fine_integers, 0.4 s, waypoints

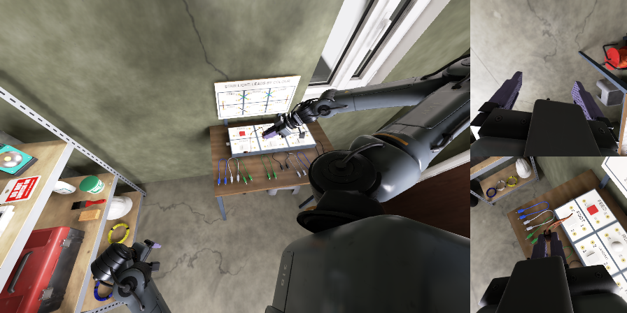R 222 -583 1093, 63 12 -77, 19 -98 1, 12. L 491 62 950, 0 0 -100, 0 -100 0, 94. Base. Head -69 57. Camera 185 -65 1669, 20 -51 -84, -93 -36 0
22210,-58254,109312,-28870,-2833,-10385,1178,49068,6193,95010,31410,-4,-29,9400,0,0,0,-12004,9984

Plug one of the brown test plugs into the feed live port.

22318,-58145,109283,-28865,-2831,-10394,28,49185,6305,95055,31416,0,0,9400,-3479,-1869,-345,-11988,9992
